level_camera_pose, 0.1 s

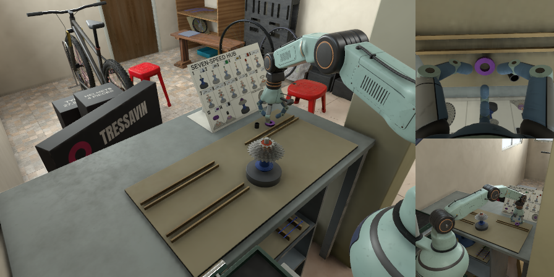R 242 631 1018, -1 100 0, -99 -1 -14, 47, tips 0 -32 133, 27 16 133, -27 16 133. Base. Camera 1490, -3 58 81, 100 4 0
R560658504499600500401499486047t500500500i500500500m500500500 B500500500

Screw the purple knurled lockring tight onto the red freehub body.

hold
